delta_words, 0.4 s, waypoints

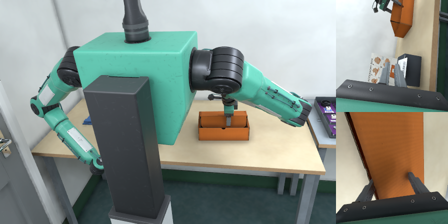R 252 808 1292, 5 95 31, 13 -31 94, 80. L -240 795 1098, 64 7 76, -2 100 -7, 12. Base. Camera 925, -5 50 87, 100 9 0

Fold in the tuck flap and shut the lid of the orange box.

R left 1 down 3 near 3 tipaway 0 open 30 L right 1 down 14 away 8 tipaway 0 open 24
